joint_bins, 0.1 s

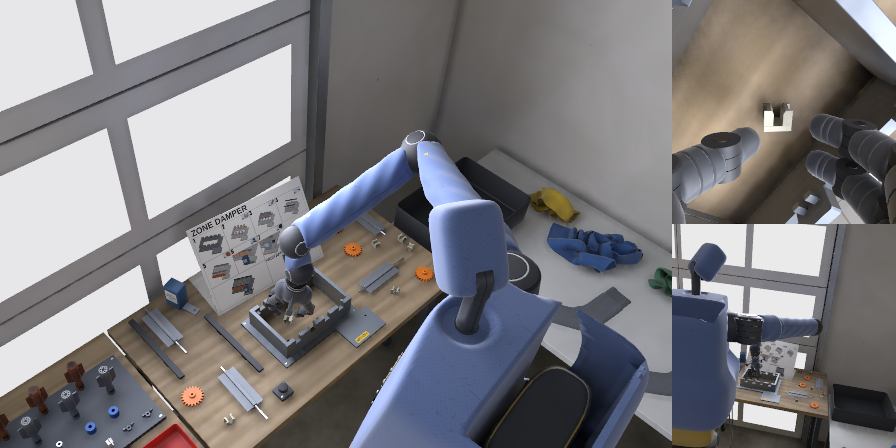R joints 80 41 -110 113 -68 -31 132, 672 -216 61, 23 -7 -97, 87 47 17, 36, tips 0 -30 177, 15 29 178, -15 29 178. Torso joints 903. Base. Camera -164 689 1736, 42 -55 -72, -76 -64 5

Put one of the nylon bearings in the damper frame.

128 128 128 128 128 128 128 60 128 128 128 128 128 128 128 128 128 128 128 128 128
